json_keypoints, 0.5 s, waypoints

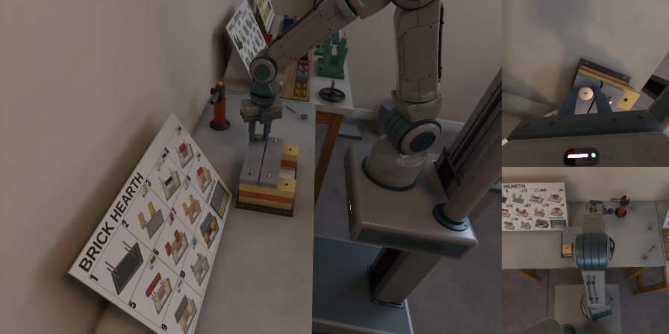R 466 7 115, 0 0 -100, -90 -44 0, 33. Base. Camera 397 753 683, 8 -73 -68, -98 -17 6
{"arm": {"points": [465.4, 6.6, 235.0, 489.4, 18.3, 115.0, 442.1, -5.0, 114.9]}, "base": [0.0, 0.0, 0.000]}

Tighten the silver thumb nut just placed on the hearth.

{"arm": {"points": [465.8, 5.5, 234.7, 465.1, 32.1, 114.7, 467.0, -20.6, 114.6]}}
